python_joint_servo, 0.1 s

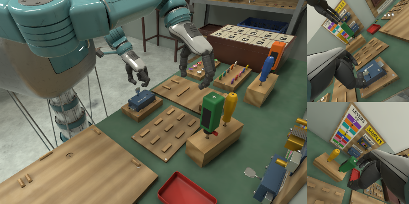R joints 87 9 -80 72 40 -101 90, 602 -94 1057, 0 -7 -100, 81 -58 4, 59, tips 15 10 124, 21 84 126, 4 84 126. L joints 18 19 -51 126 -2 -84 37, 381 39 909, 11 -4 -99, -94 33 -11, 15, tips 17 -25 107, 17 -69 108, 6 -43 74. Torso joints 364. Base. Camera 646 -538 1317, -27 74 -61, 95 32 -3
right.servo_j([1.514, 0.165, -1.394, 1.259, 0.700, -1.771, 1.569])
right.gripper.move(0.059)
right.move_thumb(0.015, 0.010, 0.124)
right.move_index(0.021, 0.084, 0.126)
right.move_middle(0.004, 0.084, 0.126)
left.servo_j([0.322, 0.329, -0.883, 2.207, -0.041, -1.467, 0.642])
left.gripper.move(0.015)
left.move_thumb(0.017, -0.025, 0.107)
left.move_index(0.017, -0.069, 0.108)
left.move_middle(0.006, -0.043, 0.074)
torso.move(0.364)
base.move(0.000, 0.000, 0.000)

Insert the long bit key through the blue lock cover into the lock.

right.servo_j([1.514, 0.164, -1.394, 1.257, 0.700, -1.770, 1.568])
right.move_thumb(0.015, 0.010, 0.125)
right.move_index(0.020, 0.083, 0.126)
left.servo_j([0.403, 0.347, -0.794, 2.248, 0.129, -1.584, 0.571])
left.gripper.move(0.028)
left.move_thumb(0.016, -0.017, 0.108)
left.move_index(0.016, -0.077, 0.107)
